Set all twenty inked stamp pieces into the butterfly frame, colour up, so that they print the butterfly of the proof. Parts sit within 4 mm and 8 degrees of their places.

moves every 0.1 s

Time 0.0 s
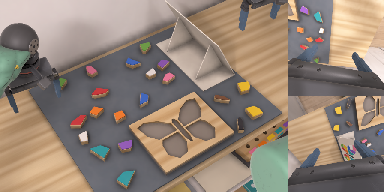C548 R588700504500600500411500454110e695618441 L426713435500600500411500454110e383674317

R500499499 L501499499500500500460
L505498500500500500460
L511498501500501500460
R501498499 L524498502500503500460
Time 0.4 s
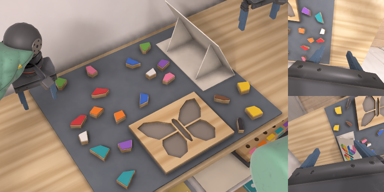C548 R588700504500600500411500454110e695618441 L429713436500600500411500455070e383674319

L539499504500504500460
L551499506500505500463e507495533
L557499508500505500500e509493538
R501499499 L560498508500505500500e510494540
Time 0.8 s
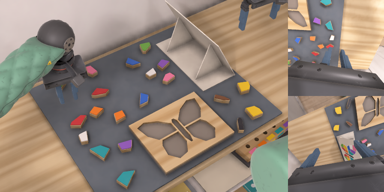C548 R588700505500600500411500454110e695618441 L450713439500600500408500461027e385672329

L560498508501506500500e512495542
L558499507500506500500e514494543
L558499507500506499500e516494544
L560499507500506499500e519495547
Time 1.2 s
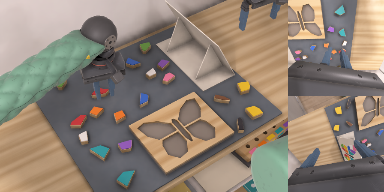C548 R588700505500600500411500454110e695618441 L475713442500600500405500469027e391668346

L559498507500506499500e521495547
L560499507500506500500e524495549
L559499507501505500500e526495548
L558499507501505499500e528496546
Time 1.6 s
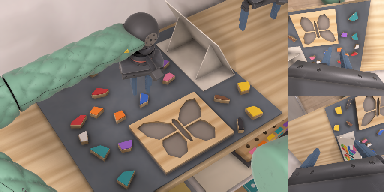C548 R588700505500600500411500454110e695618441 L500713446499600500403499477027e401665365

L558498507500506499500e531496547
L559498507500506500500e534496548
L559498507500506500500e537496547
L558500507500506499500e538498544
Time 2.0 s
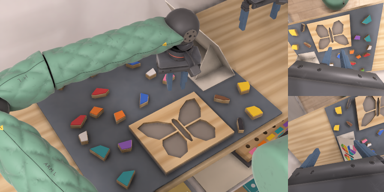C548 R588700505500600500411500454110e695618441 L525713449499600500401499486027e415661383

L559501507500506499500
L558508507501505500500
L559521506501506500500
L557536507500506499500e545519542
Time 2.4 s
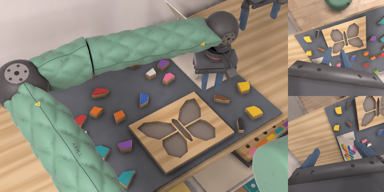C548 R588700505500600500411500454110e695618441 L550719452499600500400499494027e432662401

L557548507500506499500
L556556507501505499500
L553561506501505500500
L541558504501504500500
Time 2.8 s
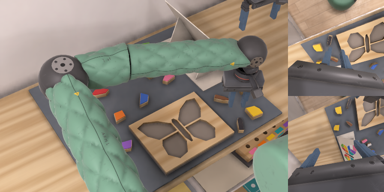C548 R588700505500600500411500454110e695617441 L573744456499600499400499502027e452673417

L528554502501503499500
L514543501
L504530500e507518505
L500516499e505511503
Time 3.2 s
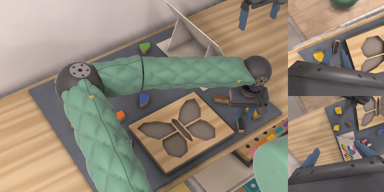C548 R588700505500600500411500454110e694617441 L578760456500600500400500503027e459683422

hold
L499500499500500500500
L499499499
hold
hold
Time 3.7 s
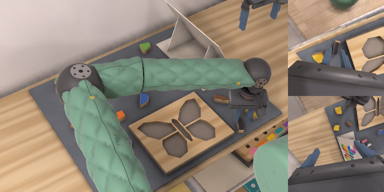C548 R588700505500600500411500454110e695617441 L578761456500600500400500503027e459684422

hold
L499497498
L499496497
hold
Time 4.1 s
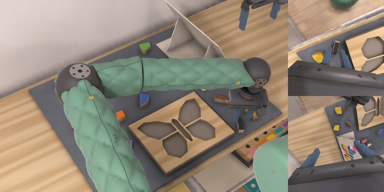C548 R588700505500600500411500454110e695617441 L578761456500600500400500503027e459684422

hold
hold
L500506500
L500513500500499500500
L500514500
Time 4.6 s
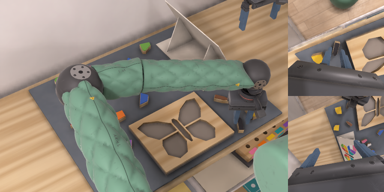C548 R588700505500600500411500454110e695617441 L578764456500600500400500503027e459686422

L500510499
L500507499
L500503499501500500487
hold
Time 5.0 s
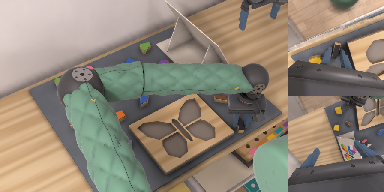C548 R588700505500600500411500454110e695617441 L578767456500600500400500502027e460688422

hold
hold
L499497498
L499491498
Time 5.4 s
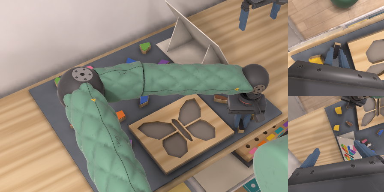C548 R588700505500600500411500454110e695617441 L578767456500600500400500502017e459688422

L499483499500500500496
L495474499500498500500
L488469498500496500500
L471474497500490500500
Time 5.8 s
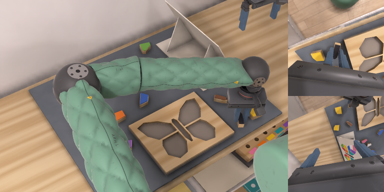C548 R588700505500600500411500454110e695617441 L576758456500600500400500500017e457683421

L453482498500484500500
L436492497499479500500e451495470
L429497497499477500500
L427498497500476500500
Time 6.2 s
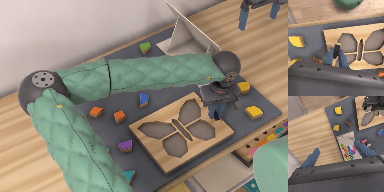C548 R588700505500600500411500454110e694618441 L552754456500600500404500472017e437679408

L433498497500477500500
L446501497500481501500
L461504498500487501500
L480507499500493501500
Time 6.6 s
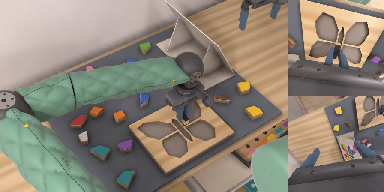C548 R588700504500600500411500454110e695618441 L529755455500600500415500447017e420680394

L493509499
L499508499
L500506499e501503502
Le501502502
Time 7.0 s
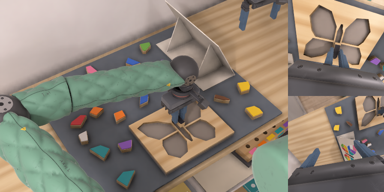C548 R588700505500600500411500454110e695618441 L527759455499600500417499445017e419681394

hold
hold
hold
hold
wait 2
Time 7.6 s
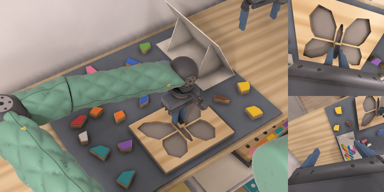C548 R588700505500600500411500454110e695617441 L527759455500600500416500445017e419681394

L501499499
hold
hold
hold
L499499498
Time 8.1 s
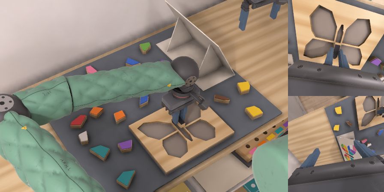C548 R588700505500600500411500454110e695617441 L527759455499600500416499445017e420681394

L498500498
L498502498500499499500
L499503498
L499503499
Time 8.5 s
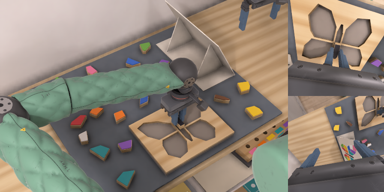C548 R588700505500600500411500454110e695617441 L526760455500600500417500444017e419682393

L500503499
L500504499
L500504499
L499504499
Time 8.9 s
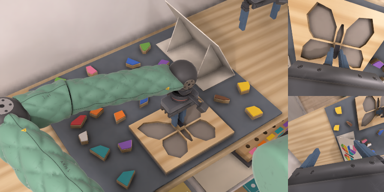C548 R588700505500600500411500454110e695618441 L527763455500600500417500444017e419684394

L499504499
L499503499
L499502500
hold
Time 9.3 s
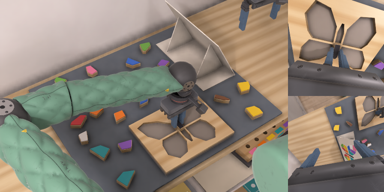C548 R588700505500600500411500454110e695617441 L526764456500600500417500444017e419685394

hold
hold
L499499499501500500510
L499499499501500500505
hold
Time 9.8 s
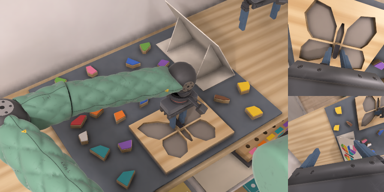C548 R588700505500600500411500454110e695618441 L526764456500600500417501444027e419685393

hold
hold
hold
R500491498 L500496499
R500479498 L500492499
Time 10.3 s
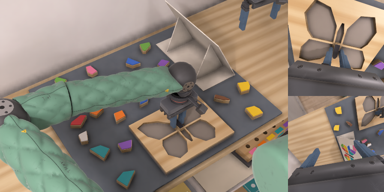C548 R588700505500600500411500454110e695617441 L526764456500600500417500444022e419685393

R500462499 L502486500500499500500
R500446498 L506482503500497500500
R500438498 L518482511500492500506
R500441498 L533487521500485500500e531496529
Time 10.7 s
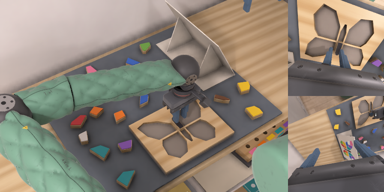C548 R588680504500600500411500454110e695612436 L529758458500600500420500440022e422682396

R500455499 L548492533500479500500e547498541
R500475499 L559497541500474500500e559502547
R499489499 L563500543500472500500
L558503539501473500500
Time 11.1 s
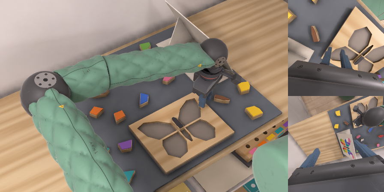C548 R588668505500600500411500454110e694608434 L553757474500600499446499416028e444681413

L547505531501478500500
L532507521501485500500
L517507510501492500500
R499498498 L506506503
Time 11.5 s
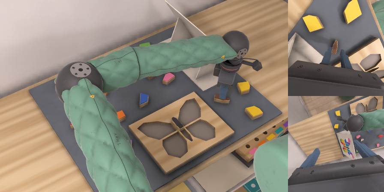C548 R588667505500600500411500454110e693608433 L568760484499600500467499406028e460683422

L500504500501499499500
hold
hold
hold
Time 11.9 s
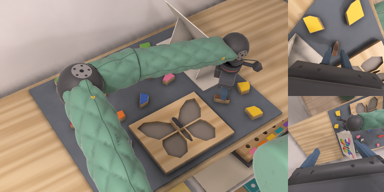C548 R588667505500600500411500454110e693608433 L568761484500600500468500405028e460685422

hold
hold
hold
R499497497
R499496496 L499498499
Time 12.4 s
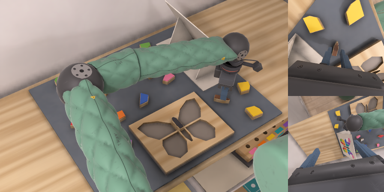C548 R588667505500600500411500454110e693608433 L568761484500600500468500405028e460685422

hold
R499498498
L499499498
hold
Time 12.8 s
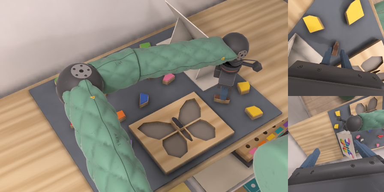C548 R588667504500600500411500454110e693608433 L568761484500600500468500405028e459684422

L500502499
L500507499
L500512499
L500512499
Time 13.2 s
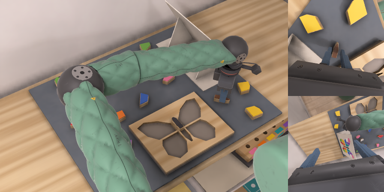C548 R588667504500600500411500454110e693608433 L568765484500600500468500405028e460686422

L500508498
L500504498
L500501498500500500487
hold
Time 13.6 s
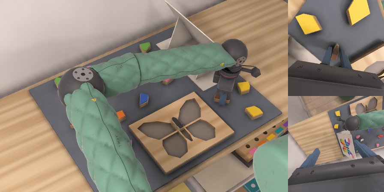C548 R588667504500600500411500454110e693608433 L568768484500600500468500405017e460688423

hold
L499498499500500500496
hold
hold
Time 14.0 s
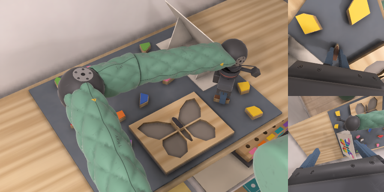C548 R588667504500600500411500454110e693608433 L568767484500600500468500405017e460688423

L500494499
L500487499
L498478497500501500500
L495470493500503500500
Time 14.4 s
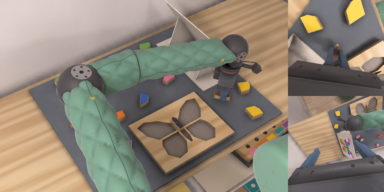C548 R588667504500600500411500454110e693608433 L567761484500600500467500406017e459686422

L487471482500507500500
L475478468500514500500
L464487455500520500500e459491476
L455494445500525500500
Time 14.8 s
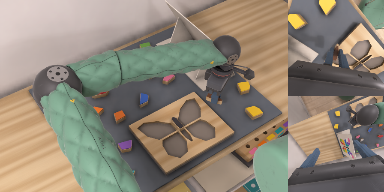C548 R588667504500600500411500454110e693608433 L556754470500600501447501415017e447680415

L452498440499527500500
L453499440499527500500
L460501448499523501500
L469503460499518501500
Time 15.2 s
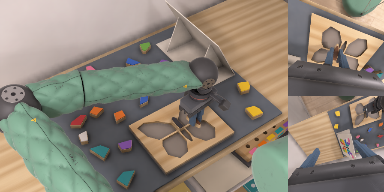C548 R588667504500600500411500454110e694608433 L538754448500600501421501439017e426679399

L481506475499511501500
L491509488500505500500e492506493
L497510496
L499508499
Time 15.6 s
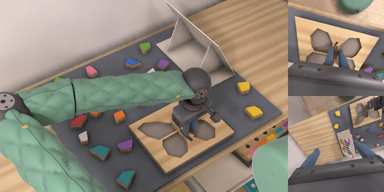C548 R588667504500600500411500454110e694608433 L534758443500600500416500445017e420680395

L500504499500500500500
hold
hold
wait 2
L500499499
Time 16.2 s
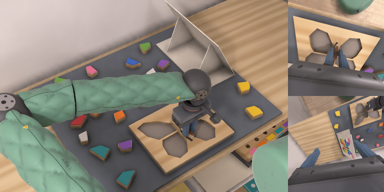C548 R588667504500600500411500454110e694608433 L534759443500600500416500445017e420681395

hold
L501500499
hold
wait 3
L499499498
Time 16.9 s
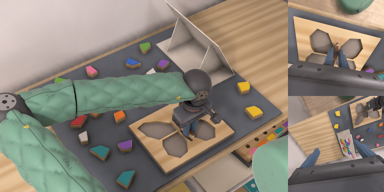C548 R588667504500600500411500454110e694608433 L535759443500600500416500445017e421681395

L499500498500499500500
L500502499
L500504500
L498504500
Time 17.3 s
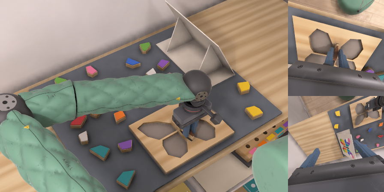C548 R588667504500600500411500454110e694608433 L535761443500600500417500444017e421682395

L498504500
L499504500
L500504499
L500504499
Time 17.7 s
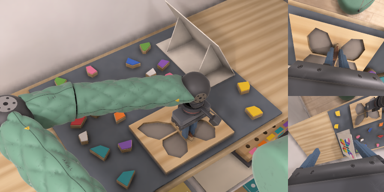C548 R588667504500600500411500454110e694608433 L534763444500600500417500444017e421684395

L499503499
L499502499
hold
hold
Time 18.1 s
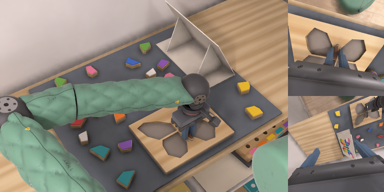C548 R588667504500600500411500454110e694608433 L534764444500600500417500444017e421685395

hold
hold
hold
L500498498
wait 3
L499498499500500500510
L499498499500500500505
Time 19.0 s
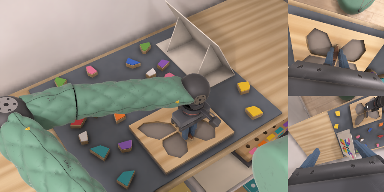C548 R588667504500600500411500454110e694608433 L534764444500600500417500444017e421684395

hold
hold
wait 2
L500497499
L500493499
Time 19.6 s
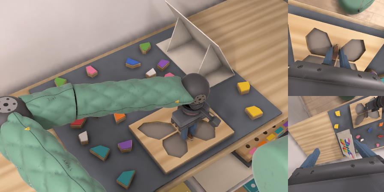C548 R588667504500600500411500454110e694608433 L534764444500600500417500444022e421684395

L498487497
L495482494500499500500
L486482488500497500540
L474487478500494500540e478493475
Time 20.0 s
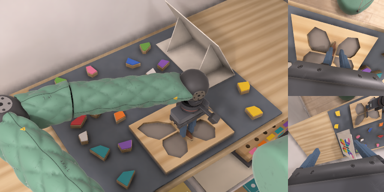C548 R588667504500600500411500454110e693608433 L531758442500600500418500443022e418681392

L461492468500491500540e467495461
L451495461500489500538e459499448
L446498456500489500500e457503439
L445499455500488500500e460504434
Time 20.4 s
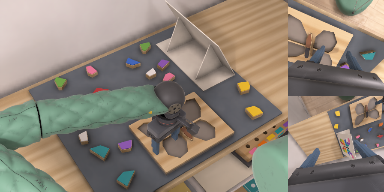C548 R588667504500600500411500454110e694608433 L515756429500600500426500433068e402679371

L448500457500488500500e465505433
L451502460499489500500e471507435
L459505467499492500500e478508444
L472509477500494500500e486509461
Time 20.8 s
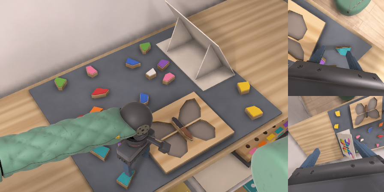C548 R588667504500600500411500454110e694609433 L492757411500600500438500421068e388681343

L484509487500496501500
R500499499 L493508494
L498505498
L500502499
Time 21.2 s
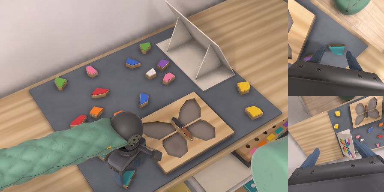C548 R588667504500600500411500454110e694608434 L488761407500600500441500419068e386683337

hold
hold
hold
L501505499
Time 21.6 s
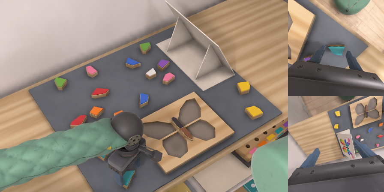C548 R588667504500600500411500454110e694608433 L488761407499600500441500419068e386683337

L501511500
L501513499
L500510499
L500506499
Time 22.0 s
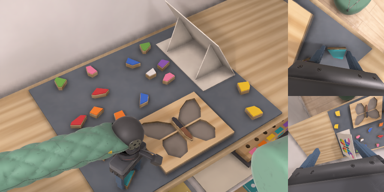C548 R588667504500600500411500454110e694608433 L488767408499600500441500419068e386686338

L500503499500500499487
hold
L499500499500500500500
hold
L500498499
